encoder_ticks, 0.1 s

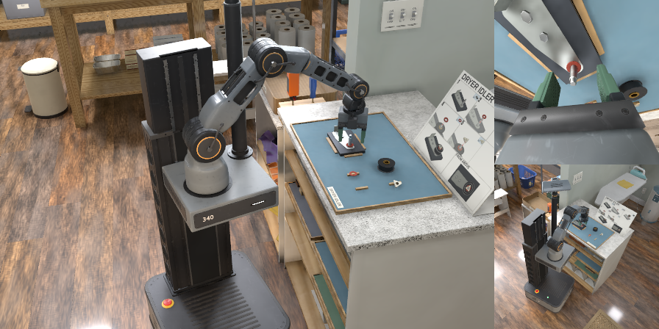R joints -85 36 87 0 57 -59, 102 514 64, 0 0 -100, 59 81 0, 62. Torso joints 462. Base. Camera 1506 -466 1076, -77 32 -55, 41 91 -4
1077,2461,3039,2047,2692,1382,62,462,0,0,2048

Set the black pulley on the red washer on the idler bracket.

1116,2457,2975,2047,2761,1411,74,462,0,0,2048
